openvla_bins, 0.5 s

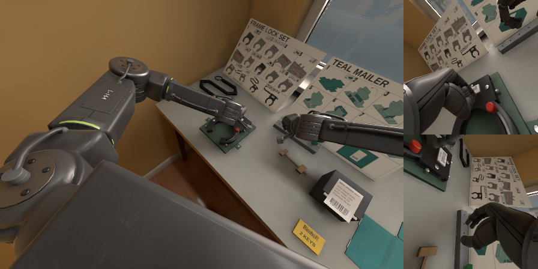R 350 -12 589, 39 48 79, -5 -84 54, 24, tips 13 21 104, 20 57 105, 6 57 105, -8 34 55, -18 33 50. L 159 -60 647, 7 45 89, -56 76 -33, 0, tips 17 -37 67, 14 -40 104, 5 -37 63, -8 -34 56, -19 -32 50. Base. Camera 1366, 0 -54 -84

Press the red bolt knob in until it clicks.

128 128 128 128 128 128 73 128 128 128 128 128 128 128 128 128 128 128 128 128 128 128 125 144 124 128 128 128 0 128 128 128 128 128 128 128 128 128 128 128 128 128 128 128 128 128 128
